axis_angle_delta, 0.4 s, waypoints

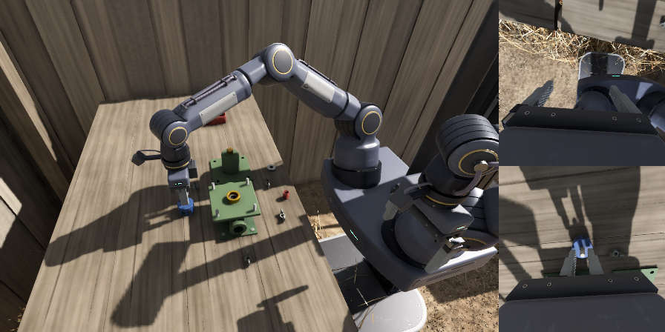R 621 -120 57, 0 0 -100, -9 -100 0, 22. L 220 220 173, 0 0 -100, 0 -100 0, 110. Base. Camera 607 440 641, -22 -72 -66, -96 29 0

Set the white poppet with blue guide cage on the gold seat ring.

right position: -0.1 -0.1 -0.8; rotation: 0.32 -0.87 -0.37 0.2
left rotation: 1.00 0.02 -0.05 0.1
base: 0.0 0.0 0.0
